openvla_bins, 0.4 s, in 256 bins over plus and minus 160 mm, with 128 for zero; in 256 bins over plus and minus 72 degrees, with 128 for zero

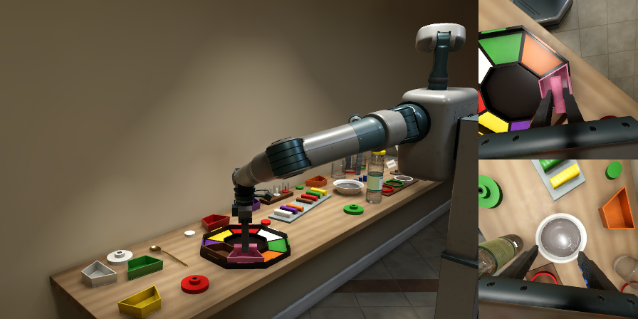R 596 56 2263, 1 97 26, -24 -24 94, 94. L 22 312 1541, 2 97 26, 0 26 -97, 24. Base. Camera 764, -1 -97 -26

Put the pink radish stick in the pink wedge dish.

128 128 128 128 128 128 188 128 151 134 128 128 128 40 128 128 128
